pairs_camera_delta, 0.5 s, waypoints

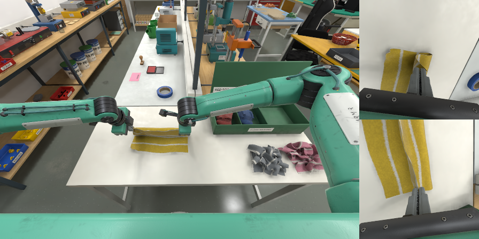R 14 44 667, -8 37 92, 0 -93 37, 2. L -237 43 664, 7 37 93, -1 -93 37, 2. Base. Head 0 49. Camera 628, 0 -66 -75

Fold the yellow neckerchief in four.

R: position x=+0 y=+52 z=+4 rotation rx=+6.0 ry=+0.9 rz=-0.2 grip=+3 | L: position x=+1 y=+51 z=+4 rotation rx=+6.2 ry=-0.4 rz=+0.5 grip=-2 | base forward=+0 left=+0 turn_left=+0.0
